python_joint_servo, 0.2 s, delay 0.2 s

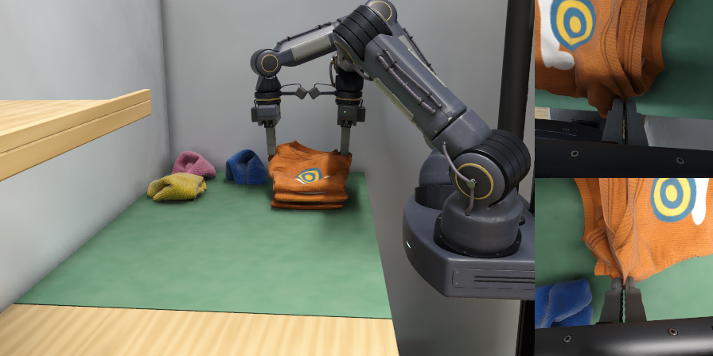R joints 5 31 17 84 -29 75 -159, 502 -204 897, -5 0 -100, 0 100 0, 3. L joints -38 57 41 79 -45 78 88, 314 -206 897, 5 0 -100, 0 -100 0, 2. Torso joints 401. Base. Camera 333 1224 1192, 12 -96 -25, -99 -12 -2
right.servo_j([0.080, 0.548, 0.303, 1.474, -0.511, 1.302, -2.768])
right.gripper.move(0.003)
left.servo_j([-0.655, 0.999, 0.716, 1.384, -0.780, 1.364, 1.532])
left.gripper.move(0.002)
torso.move(0.401)
base.move(0.000, 0.000, 0.000)

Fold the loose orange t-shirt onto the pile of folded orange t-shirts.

right.servo_j([0.004, 0.542, 0.326, 1.400, -0.493, 1.407, -2.718])
right.gripper.move(0.000)
left.servo_j([-0.601, 0.899, 0.768, 1.420, -0.742, 1.433, 1.504])
